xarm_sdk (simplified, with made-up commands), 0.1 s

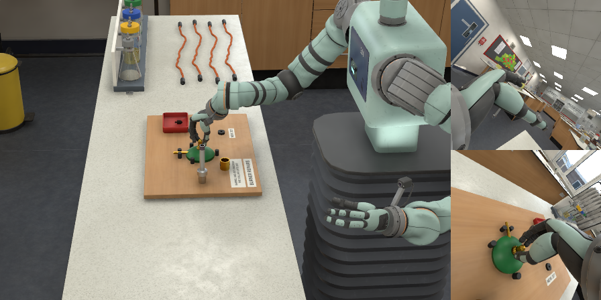R 469 -185 71, 1 -1 -100, 66 -75 1, 20, tips 12 23 105, 20 55 106, 5 56 106. L 233 486 291, 92 -37 11, -32 -90 -30, 81, tips 13 10 103, 18 -89 104, 3 -89 105. Base. Camera 555 1698 1145, -7 -86 -51, -100 8 1
right.set_servo_cartesian([468.7, -184.9, 70.9, 179.3, 0.0, 41.1])
right.set_gripper_position(212)
right.move_thumb(12.1, 23.0, 104.9)
right.move_index(20.4, 55.2, 105.5)
right.move_middle(4.9, 56.0, 105.7)
left.set_servo_cartesian([233.3, 486.1, 291.4, -69.9, -71.2, -130.7])
left.set_gripper_position(850)
left.move_thumb(12.7, 10.3, 103.3)
left.move_index(17.8, -89.0, 104.3)
left.move_middle(3.4, -89.5, 105.3)
base.move(0.0, 0.0, 0.0)

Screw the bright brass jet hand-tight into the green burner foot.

right.set_servo_cartesian([467.0, -186.8, 69.7, 180.0, -0.3, 66.1])
right.set_gripper_position(222)
right.move_thumb(12.1, 22.2, 105.0)
right.move_index(20.3, 55.6, 105.5)
right.move_middle(4.9, 56.4, 105.7)
left.set_servo_cartesian([233.2, 484.9, 291.8, -70.0, -71.2, -130.5])
base.move(-0.1, -0.1, 0.0)
